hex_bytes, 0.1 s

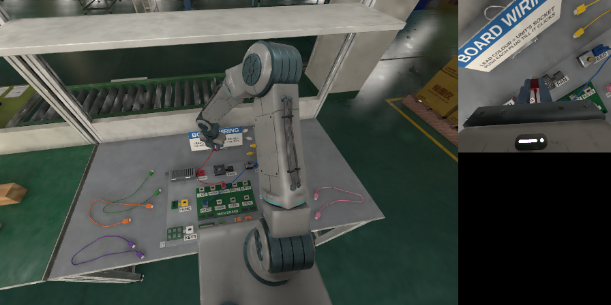R -66 668 544, 7 98 17, 94 -1 -35, 16. Base. Camera 803, 0 79 61, 100 0 0

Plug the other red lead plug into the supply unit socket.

7757AD7E87FC73778CFF0800800800
